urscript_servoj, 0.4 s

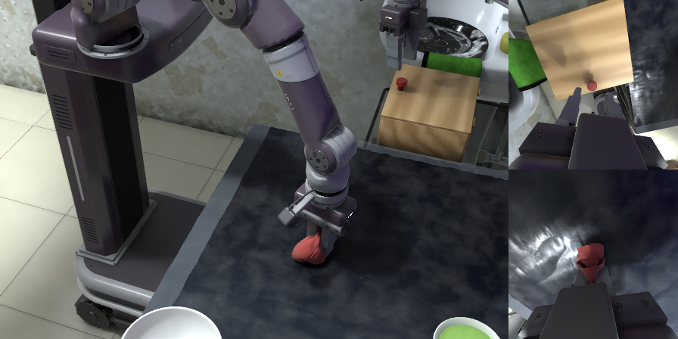R joints 17 59 20 69 1 32 -91, 514 -322 12, 0 1 -100, 96 -28 0, 15. L joints -8 39 20 76 3 36 -19, 558 110 157, 14 -5 -99, -42 -91 -1, 44. Torso joints 701. Base. Camera 664 -1084 867, -26 71 -66, 94 34 0
servoj([0.2897, 1.0331, 0.3436, 1.2069, 0.0117, 0.5558, -1.5818]) # right
rq_move(215) # right
servoj([-0.1441, 0.6745, 0.3559, 1.3269, 0.0562, 0.6326, -0.3318]) # left
rq_move(136) # left
set_torso([0.701])
set_base([0.000, 0.000, 0.0000])

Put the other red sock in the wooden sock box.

servoj([0.2782, 0.9649, 0.3467, 1.2542, 0.0094, 0.5728, -1.5603]) # right
rq_move(234) # right
servoj([-0.1434, 0.6798, 0.3560, 1.3232, 0.0574, 0.6310, -0.3334]) # left
rq_move(144) # left
set_base([0.000, 0.000, 0.0002])
